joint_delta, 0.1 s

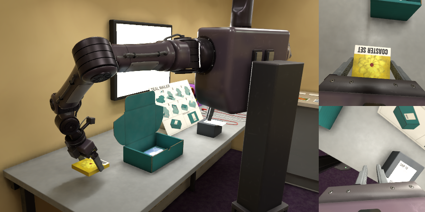R joints 92 65 -110 120 -64 -9 82, 411 -225 1056, 12 13 -98, 87 -49 4, 24. L joints 82 102 -115 100 -48 21 19, 314 455 996, 17 -42 -89, -93 -36 0, 99. Torso joints 915. Base. Camera -604 745 1474, 81 -52 -25, -53 -85 3

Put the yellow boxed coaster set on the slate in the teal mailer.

R500498500498500501500500 L507552519626483440553496 B500500500
